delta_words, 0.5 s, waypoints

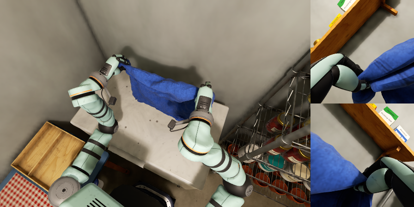R 126 464 298, 27 64 72, 23 -76 60, 0, tips 13 32 106, 17 41 105, 7 41 106. L -152 464 430, 40 64 65, -34 77 -54, 0, tips 11 -30 105, 18 -41 105, 4 -42 106. Base. Camera 966, -7 88 48, 100 8 0

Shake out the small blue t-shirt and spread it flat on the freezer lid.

R right 0t503524490i499487494m498491495 L right 0 tipaway 0 open 1t504475490i498515493m500508496 B500500500
